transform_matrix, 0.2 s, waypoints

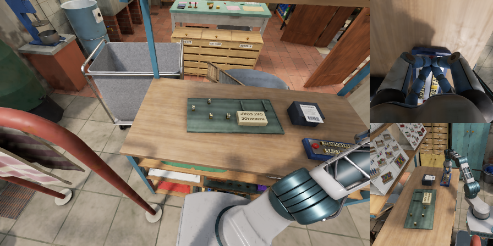R 436 -548 59, 0 0 -100, -78 63 0, 7, tips 0 -13 155, 13 0 155, 0 13 155, -14 0 155. Base. Camera 13 175 651, 60 9 -79, 15 -99 0
matrix: -0.628 -0.779 0.004 0.436 -0.779 0.628 -0.001 -0.548 -0.002 -0.004 -1.000 0.059; gripper: 0.007; thumb: 0.000 -0.013 0.155; index: 0.013 0.000 0.155; middle: 0.000 0.013 0.155; ring: -0.014 0.000 0.155
base: 0.000 0.000 0.000

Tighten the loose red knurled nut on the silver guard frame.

matrix: -0.490 -0.871 0.004 0.437 -0.871 0.490 0.000 -0.548 -0.002 -0.004 -1.000 0.055; gripper: 0.028; thumb: 0.000 -0.024 0.157; index: 0.025 0.000 0.158; middle: 0.000 0.025 0.157; ring: -0.025 0.000 0.157
